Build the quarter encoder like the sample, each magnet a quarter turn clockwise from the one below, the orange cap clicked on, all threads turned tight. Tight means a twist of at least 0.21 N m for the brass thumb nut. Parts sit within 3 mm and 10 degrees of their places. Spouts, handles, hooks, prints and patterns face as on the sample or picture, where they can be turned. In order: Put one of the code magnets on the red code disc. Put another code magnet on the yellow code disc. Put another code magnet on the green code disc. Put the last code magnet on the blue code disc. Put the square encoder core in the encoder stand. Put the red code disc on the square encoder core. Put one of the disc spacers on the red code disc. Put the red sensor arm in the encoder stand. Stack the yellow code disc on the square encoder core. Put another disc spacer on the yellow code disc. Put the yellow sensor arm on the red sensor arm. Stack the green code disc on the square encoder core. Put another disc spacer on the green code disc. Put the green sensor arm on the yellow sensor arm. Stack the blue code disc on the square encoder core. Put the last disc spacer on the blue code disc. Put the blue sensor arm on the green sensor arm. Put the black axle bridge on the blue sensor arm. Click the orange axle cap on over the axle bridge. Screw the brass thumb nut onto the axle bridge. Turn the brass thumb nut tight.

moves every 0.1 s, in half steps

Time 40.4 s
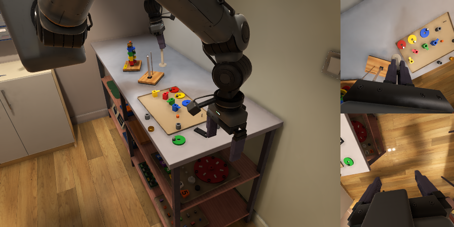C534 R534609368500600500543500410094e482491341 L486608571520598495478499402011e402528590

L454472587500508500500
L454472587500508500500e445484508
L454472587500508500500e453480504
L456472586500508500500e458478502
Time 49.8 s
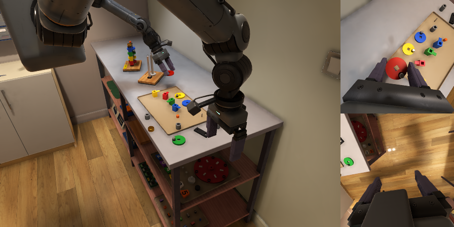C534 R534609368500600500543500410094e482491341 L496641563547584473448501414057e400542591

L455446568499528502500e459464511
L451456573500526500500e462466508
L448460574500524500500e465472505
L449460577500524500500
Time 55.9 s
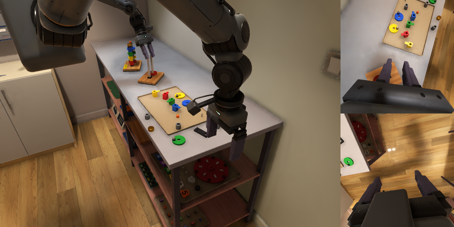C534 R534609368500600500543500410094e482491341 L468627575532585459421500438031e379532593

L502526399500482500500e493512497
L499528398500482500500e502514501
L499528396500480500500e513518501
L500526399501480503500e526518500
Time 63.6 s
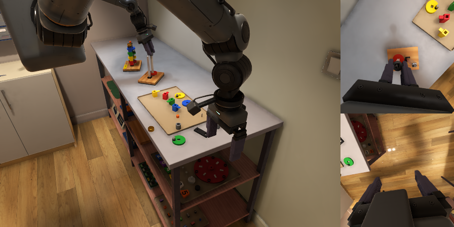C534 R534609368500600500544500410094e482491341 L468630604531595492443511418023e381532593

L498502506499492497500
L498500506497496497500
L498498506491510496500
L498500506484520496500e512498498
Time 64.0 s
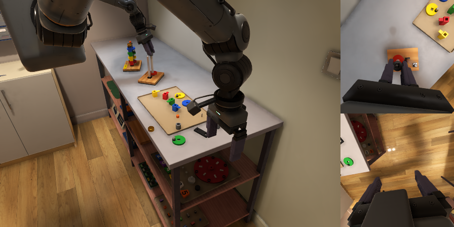C534 R534609368500600500543500410094e482491341 L468630604533593488444509418023e379532593

L498502504477510493500
L498504504475494488500
L498502504484492491500
hold
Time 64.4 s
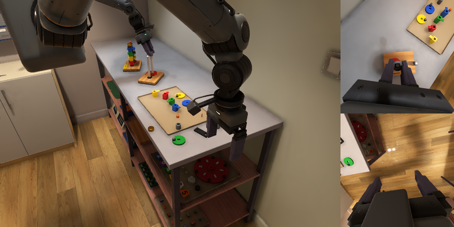C534 R534609368500600500543500410094e482491341 L467630604539588472443500418023e379534593

L499500502
hold
L499502502
L499518502500494500500
L499538502500488500500
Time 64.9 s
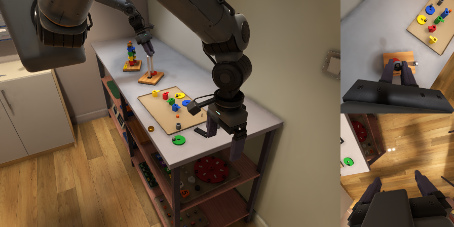C534 R534609368500600500543500410094e482491341 L468632604540588473444500417023e379535593

L500556500502484501500
L500566500502480501500
L500570500500478500500
L500570500501478498500
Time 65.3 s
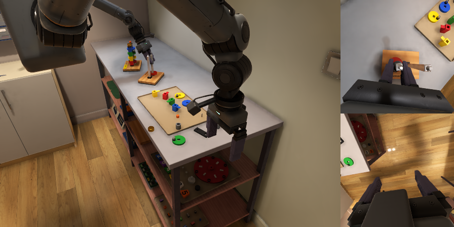C534 R534609368500600500543500410094e482491341 L468646604543588479457500410023e381540593

L501564498501480498500
L501556498500484500500
L502538501500490500500e516514498
L500522500500498500511
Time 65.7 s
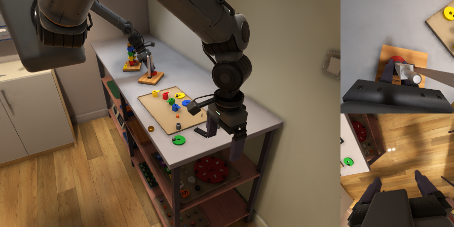C534 R534609368500600500543500410094e482491341 L468658604546588485468500405023e384546592

L500510500
L500504500500500500500
L500500500
hold
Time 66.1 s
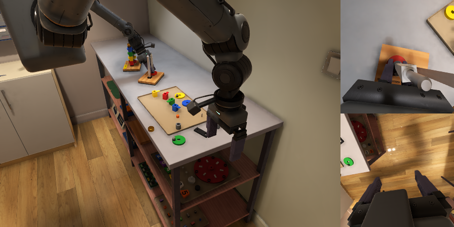C534 R534609368500600500543500410094e482491341 L468659604546588484468500405032e385546592

hold
hold
hold
L500480500500494500500
L501454503500486500500
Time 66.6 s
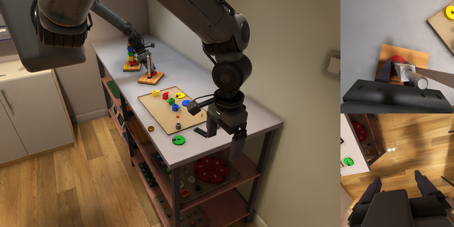C534 R534609368500600500543500410094e482491341 L468658604546588485469500405034e383545592

L500426504500476500500
L500404504500470500500
L500394504499468497500
L501394503499466497500
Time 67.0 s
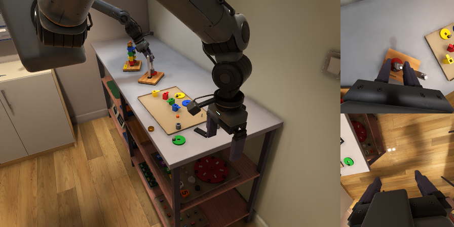C534 R534609368500600500543500410094e482491341 L468638605549587496490500400034e371538592

L502406494500466500500
L509422484500466500500
L515458463498466499500
L520496439499464497500e522494505
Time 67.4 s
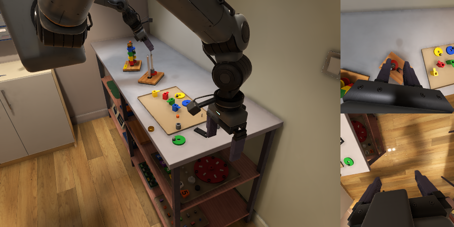C534 R534609368500600500543500410094e482491341 L470621601549587509517500401034e365535592

L524526421501464498500
L528540414500466500500
L527548412500468500500
L527548412501468498500
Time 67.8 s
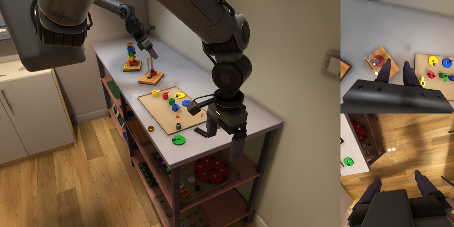C534 R534609368500600500543500410094e482491341 L475629583546586522542500409034e380537593

L526548411501466498500e615520493
L526548411500466500500
L527546412500466500500
L526548411501466498500
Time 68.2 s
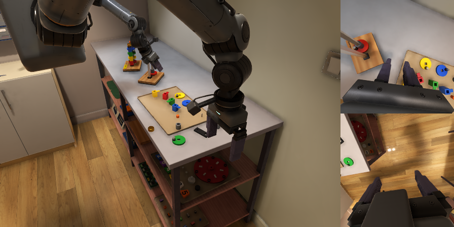C534 R534609368500600500543500410094e482491341 L481640563539586533564500423034e407544588

L526548411501466498500
L526548411500466500500e625556415
L526546411500464500500e628536399
L523544417500466500500e618514391
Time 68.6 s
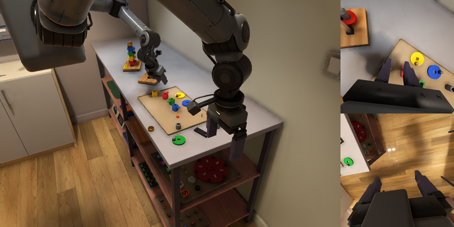C534 R534609368500600500543500410094e482491341 L487650543530585543582500442034e435555570

L516540440500474500500e585506409
L508534464501480498500e552502437
L501520487
L502506496
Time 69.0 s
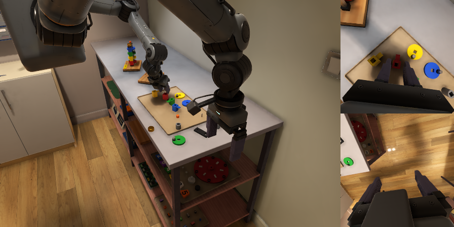C534 R534609368500600500543500410094e482491341 L489657534524585547589500455034e448556556

hold
hold
L500508500
L500520500
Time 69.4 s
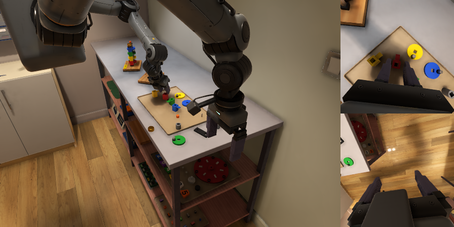C534 R534609368500600500543500410094e482491341 L489658534524585547589500455034e448556556

L500532500
L500538500
L500532500
L500520500
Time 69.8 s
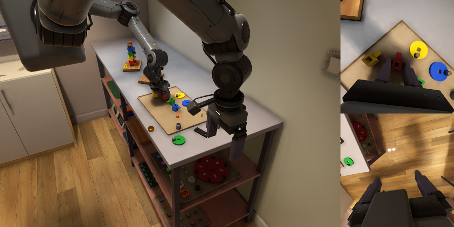C534 R534609368500600500543500410094e482491341 L489665534524585547589500455034e447560554

L500508500
L500502500
hold
L500500500501500503466
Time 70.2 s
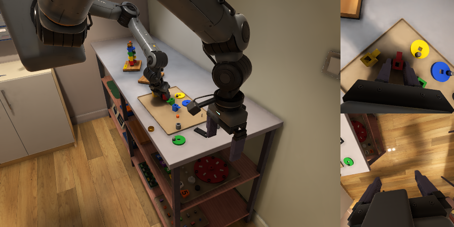C534 R534609368500600500543500410094e482491341 L489667534524585547589500455034e447561554

hold
L501500498500500500500
hold
hold
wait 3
